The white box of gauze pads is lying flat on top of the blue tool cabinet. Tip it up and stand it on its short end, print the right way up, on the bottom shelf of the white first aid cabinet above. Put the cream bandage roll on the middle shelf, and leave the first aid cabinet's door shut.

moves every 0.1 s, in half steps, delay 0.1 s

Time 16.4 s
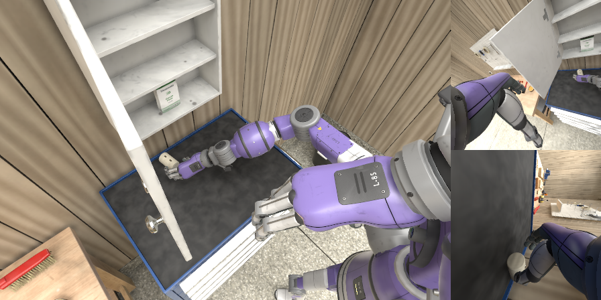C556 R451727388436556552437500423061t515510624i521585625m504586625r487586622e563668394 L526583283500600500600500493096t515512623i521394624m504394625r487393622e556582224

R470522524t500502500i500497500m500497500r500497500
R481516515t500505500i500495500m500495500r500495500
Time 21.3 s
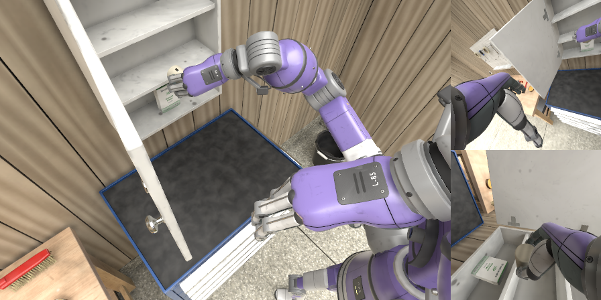C556 R473616383445556562425499434040t515519624i521573625m504574625r488568622e568633395 L525583284500600500600500493096t515512623i521394624m504394625r487393622e556582224

R480502522
R469502535
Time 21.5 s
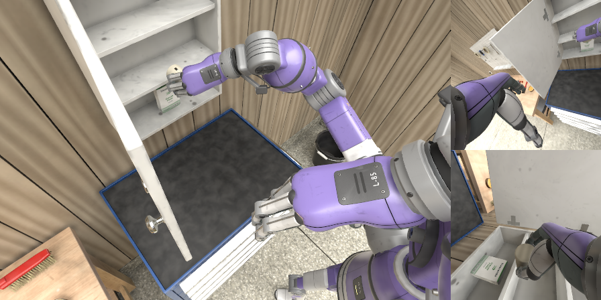C556 R472616384445556562425499434040t515519624i521573625m504574625r488568622e568633395 L525583283500600500600500493096t515512623i521394624m504394625r487393622e556582224

R463502544502502499500
R457500547
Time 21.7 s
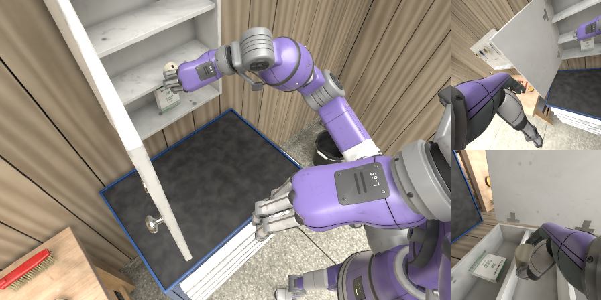C556 R469616388445556562425499434040t515519624i521573625m504574625r488568622e566633394 L525583283500600500600500493096t515512623i521394624m504394625r487393622e556582224

R457500547e479488487
R458500548
